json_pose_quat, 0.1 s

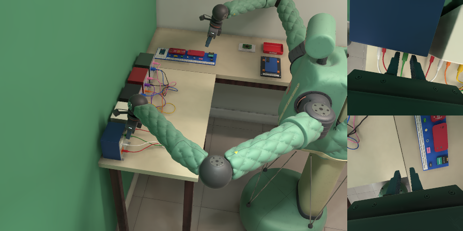R 590 -423 201, 26 0 -96, -2 -100 0, 23. L 889 269 93, 27 -1 -96, -2 -100 1, 26. Base. Camera 492 1458 1366, 11 -72 -68, -99 -16 1
{"right": {"position": [0.590, -0.423, 0.201], "rotation": [0.000, -0.991, 0.012, -0.132], "gripper": 0.023}, "left": {"position": [0.889, 0.269, 0.093], "rotation": [0.005, 0.991, -0.010, 0.134], "gripper": 0.026}, "base": [0.000, 0.000, 0.000]}

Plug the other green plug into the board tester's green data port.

{"left": {"position": [0.887, 0.268, 0.102], "rotation": [0.003, 0.991, -0.011, 0.132]}}
